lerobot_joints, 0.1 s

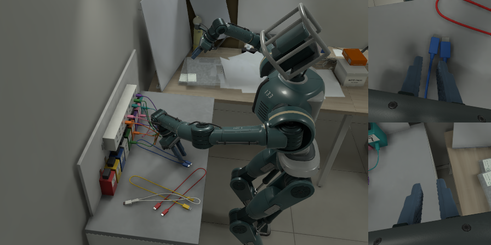R joints 35 78 -10 117 74 -87 28, 461 -408 260, 57 -1 -82, 0 -100 1, 22. L joints 83 5 -109 53 109 -103 -159, 454 95 26, -52 25 -82, 44 90 0, 22. Torso joints 383. Base. Camera 318 1189 1175, 9 -75 -65, -99 -13 2
{"right_j1.pos": 35.1, "right_j2.pos": 77.8, "right_j3.pos": -10.1, "right_j4.pos": 116.6, "right_j5.pos": 74.3, "right_j6.pos": -87.0, "right_j7.pos": 28.0, "right_grip.pos": 20, "left_j1.pos": 83.2, "left_j2.pos": 5.4, "left_j3.pos": -109.0, "left_j4.pos": 53.3, "left_j5.pos": 109.2, "left_j6.pos": -103.1, "left_j7.pos": -159.0, "left_grip.pos": 20, "t1.pos": 383.1, "forward.pos": 0.0, "left.pos": 0.0, "turn_left.pos": 0.0}

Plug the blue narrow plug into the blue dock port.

{"right_j1.pos": 35.1, "right_j2.pos": 77.8, "right_j3.pos": -10.1, "right_j4.pos": 116.6, "right_j5.pos": 74.3, "right_j6.pos": -87.0, "right_j7.pos": 28.0, "right_grip.pos": 20, "left_j1.pos": 82.5, "left_j2.pos": 6.0, "left_j3.pos": -109.2, "left_j4.pos": 53.8, "left_j5.pos": 108.6, "left_j6.pos": -102.2, "left_j7.pos": -159.0, "left_grip.pos": 20, "t1.pos": 383.1, "forward.pos": 0.1, "left.pos": 0.0, "turn_left.pos": 0.0}
